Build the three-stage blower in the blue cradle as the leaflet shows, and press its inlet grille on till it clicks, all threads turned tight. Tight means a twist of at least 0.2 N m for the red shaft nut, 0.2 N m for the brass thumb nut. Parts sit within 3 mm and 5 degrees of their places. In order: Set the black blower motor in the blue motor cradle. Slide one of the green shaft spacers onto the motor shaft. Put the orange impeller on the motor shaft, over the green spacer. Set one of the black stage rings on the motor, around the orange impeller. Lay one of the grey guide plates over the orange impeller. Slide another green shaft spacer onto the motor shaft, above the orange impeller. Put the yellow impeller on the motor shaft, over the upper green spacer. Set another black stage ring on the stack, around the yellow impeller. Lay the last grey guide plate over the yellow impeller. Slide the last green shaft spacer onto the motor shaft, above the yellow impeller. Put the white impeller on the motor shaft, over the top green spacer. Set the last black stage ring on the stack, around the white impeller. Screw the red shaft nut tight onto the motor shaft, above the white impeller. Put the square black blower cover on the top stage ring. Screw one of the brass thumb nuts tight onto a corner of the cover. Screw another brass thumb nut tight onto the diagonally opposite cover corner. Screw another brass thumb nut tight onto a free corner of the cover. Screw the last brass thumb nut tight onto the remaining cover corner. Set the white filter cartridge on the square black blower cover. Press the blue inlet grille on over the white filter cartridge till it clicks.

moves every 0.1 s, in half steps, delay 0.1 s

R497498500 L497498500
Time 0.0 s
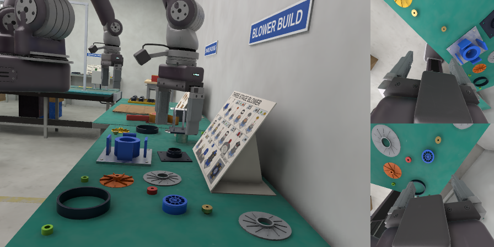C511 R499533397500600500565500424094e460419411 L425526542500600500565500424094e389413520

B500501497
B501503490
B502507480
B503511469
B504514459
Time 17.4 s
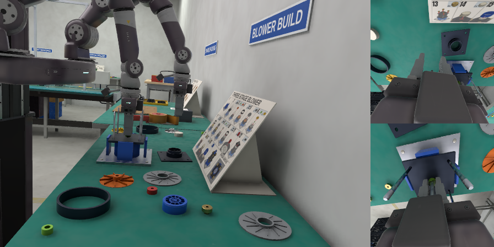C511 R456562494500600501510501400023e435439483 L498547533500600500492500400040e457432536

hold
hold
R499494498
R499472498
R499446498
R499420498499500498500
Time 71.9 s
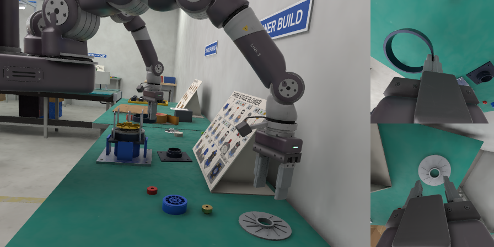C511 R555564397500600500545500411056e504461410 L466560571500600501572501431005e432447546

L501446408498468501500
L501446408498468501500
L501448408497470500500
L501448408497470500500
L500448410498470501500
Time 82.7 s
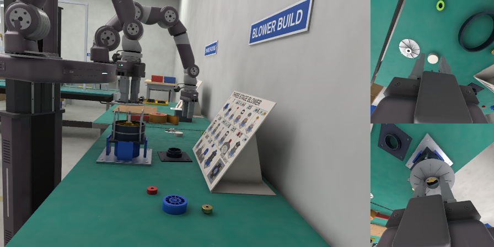C511 R456532489500600500447500415038e419415486 L510561604500600500553500415038e475443590

B500516469
B500511478
B500506488
hold
hold
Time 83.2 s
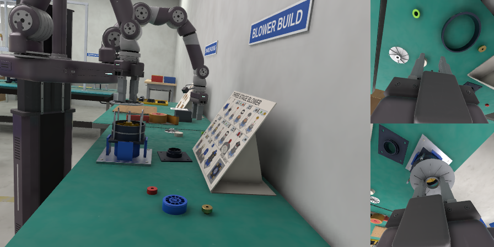C511 R455532489500600499438500421038e417415489 L520561597500600500544500410038e484443587

hold
hold
hold
R504506515 L508502517
R507516528503500500500 L518504532
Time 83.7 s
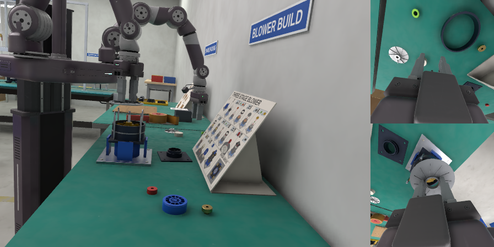C511 R455532489500600500438500421038e417415489 L520560597500600500544500410038e484443587

R507522528 L528508552
R505522519 L536510565
R500522510 L539512569
R498522504 L536510565
R497524500 L528508552
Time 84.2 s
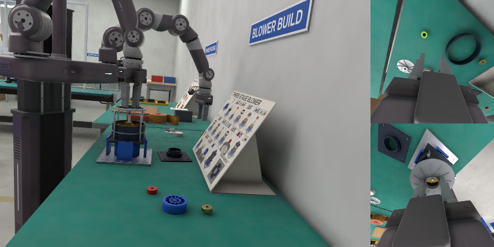C511 R456538494500600500438500421038e422420492 L528563611499600500544500410038e487452595

R496528498 L519504536
R496536498 L508500517
R497540500 L501498504
R499530498
R497520500 L497498500
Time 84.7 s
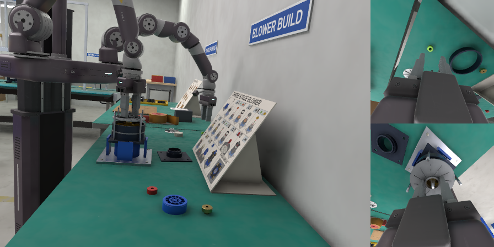C511 R457547494500600501438500421038e427426492 L533565619500600500544500410038e488458599

R497510500
hold
hold
R497498500500500500512
hold
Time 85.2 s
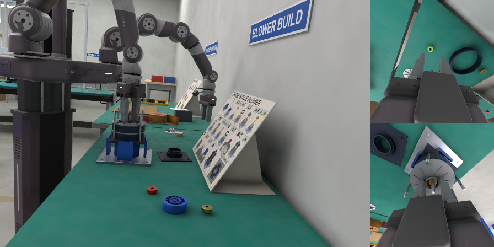C511 R457550494500600501438500421038e429428493 L533565619500600500544500410038e488458599

hold
hold
R499484498 L496508501
R499460498 L494528502
R498438497 L494546505
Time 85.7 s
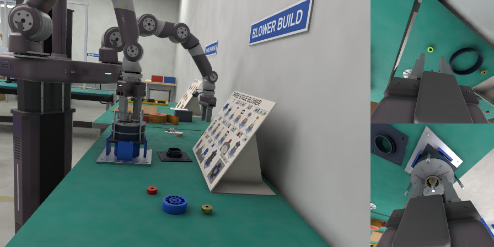C511 R457547494500600501438500421050e428427492 L533567620500600500544500410038e488458600

R498424494497498500500 L492556506
R505434481497488500495 L492554503
R515462460500474500500 L496544501
R526490436501460502500 L499530498
R535510416500448503500 L499518498
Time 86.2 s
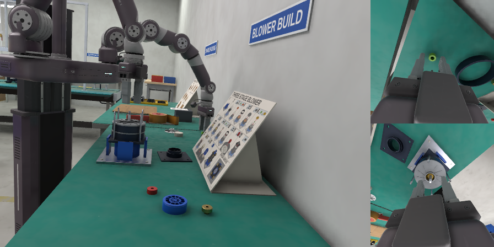C511 R459533488501600500450500414045e420417490 L532581621499600500544500410038e490470601

R538526409498442501500 L499504498500500497462
R536538407500440500500 L497498500
R536544407499440498500 L497496500500500500500
R538548409499442498500 L497498500
R537550412499444498500
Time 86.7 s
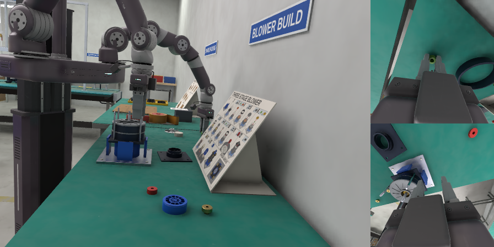C511 R470542464500600501502501400045e429427475 L532582621500600500544500410018e490472601

R536550410499444498500
R536550410499442498500
R535550411497442500500
R536552410498442497500
R537552412498444497500
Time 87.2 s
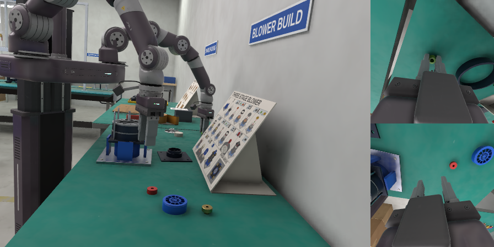C511 R480556440499600501553501415045e437445461 L532582621500600500544500410018e490472601

R532544424499452498500
R524534440499462498500
R514520463498478497500
R505510483498490497500
hold
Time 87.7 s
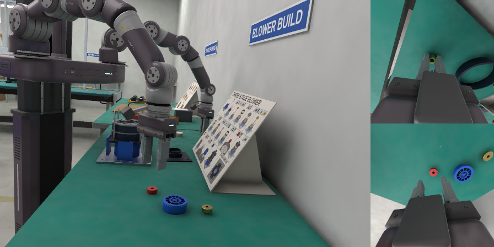C511 R486565424500600500578501438045e440463451 L532582621500600500544500410018e490472601

hold
R497498500
R497498500500500500500 L496486495
L493464491500502500500
L483452475500504500500
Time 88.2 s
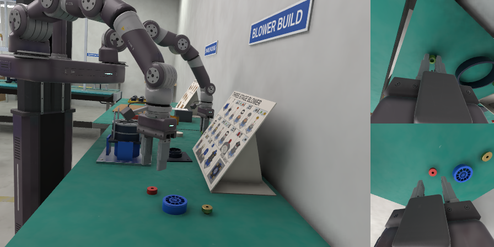C511 R486565424500600500579500438045e440463451 L532581620500600500544500410018e490471601

L467454452500508500500
L455460431500512500500
L447464417498514501500
L445466414498516501500
L445466414498516501500
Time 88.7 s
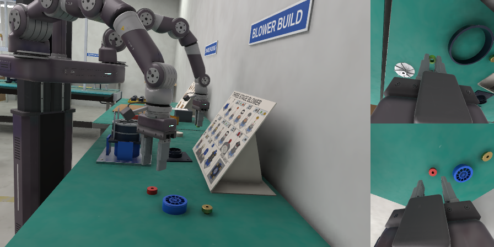C511 R486565424500600500579500438045e440463451 L522570604501600501535500406018e487454593

L445466414500516503500
L445466411500516503500
L445468411498516501500
L443468412498516501500
L445466414498514501500
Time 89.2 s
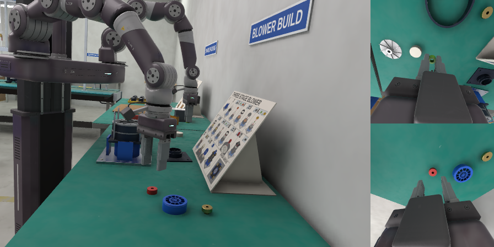C511 R486565424500600500579500438045e440463451 L508561581501600501521501402018e482439579

L445466414497514502500
L443468412497516502500
L445468411498516501500
L446468413498516501500
L445466411498516501500
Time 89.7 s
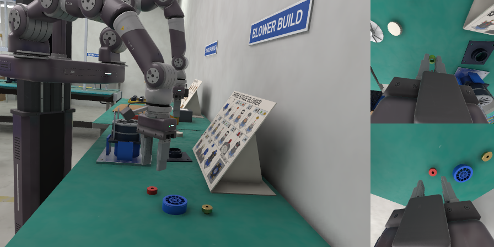C511 R486565424500600500579500438045e440463451 L494552558501600501507501400018e473429562

L443466412498516501500
L443468412498516501500
L443468412497516502500
L446466413497516502500
L445466411497516502500
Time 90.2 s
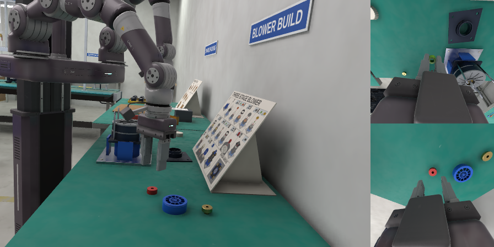C511 R486565424500600500579500438045e440463451 L479544534501600501492501400018e459421548

L445468414500516503500
L443472412500516503500
L444474409497516502500
L445480411497516502500
L445484411498516501500
